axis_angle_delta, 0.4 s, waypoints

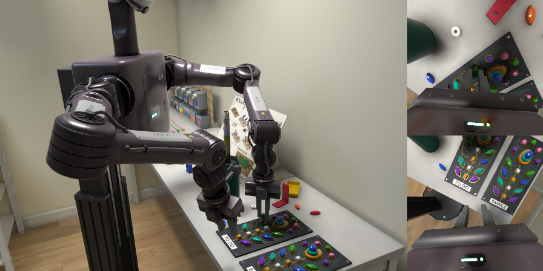R 377 -171 919, 11 30 -95, 93 -36 0, 29. L 453 44 839, 0 0 -100, 100 -8 0, 13. Base. Camera 539 -921 1460, -26 91 -33, 97 26 -5

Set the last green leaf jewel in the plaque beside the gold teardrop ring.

right position: 0.0 0.0 0.0
left position: 0.0 0.0 -1.6; rotation: 0.13 0.18 -0.97 0.4; gripper: 0.0
